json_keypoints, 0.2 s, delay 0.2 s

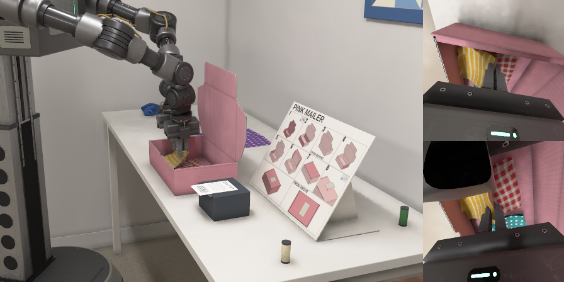R 585 -86 851, -3 19 -98, 84 53 7, 8. L 544 -22 850, 15 -11 -98, 84 53 7, 3. Base. Camera 1069 -1734 1412, -22 93 -29, 97 23 1
{"right": {"points": [589.1, -109.1, 968.3, 573.4, -93.8, 849.5, 596.7, -79.1, 851.5]}, "left": {"points": [526.4, -8.8, 968.1, 553.7, -15.4, 850.8, 534.3, -27.6, 849.3]}, "base": [0.0, 0.0, 0.000]}

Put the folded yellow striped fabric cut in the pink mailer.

{"right": {"points": [605.2, -98.1, 954.3, 595.4, -80.1, 835.5, 615.6, -67.3, 838.2]}, "left": {"points": [541.5, 2.5, 954.1, 574.2, -1.8, 838.0, 553.3, -15.0, 835.3]}}
